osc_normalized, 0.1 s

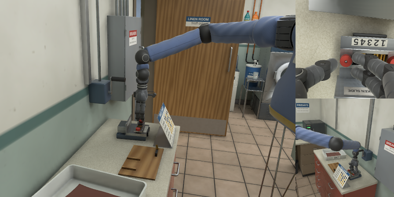R 683 -615 100, 1 1 -100, 15 99 1, 24, tips 0 -24 177, 15 23 178, -15 23 178. Camera 676 745 650, -2 -95 -30, -100 1 3

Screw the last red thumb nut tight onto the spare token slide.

[0.000, 0.000, 0.000, 0.004, 0.000, 0.285, 0.68, 0.000, 0.000, 0.000, 0.000, 0.000, 0.000, 0.000, 0.000, 0.000]
